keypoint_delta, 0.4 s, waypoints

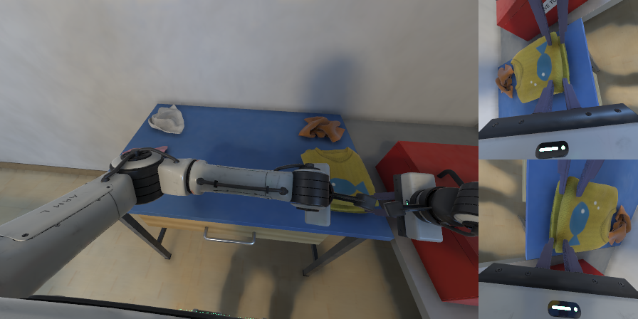R 370 468 244, 5 88 48, 9 -48 87, 24. L 246 464 264, 50 78 38, -9 49 -87, 24. Base. Head 6 49. Camera 1316, 0 75 66, 100 0 0

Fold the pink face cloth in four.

R498483480494511450495528457 L498483473493510453494528460 E499500
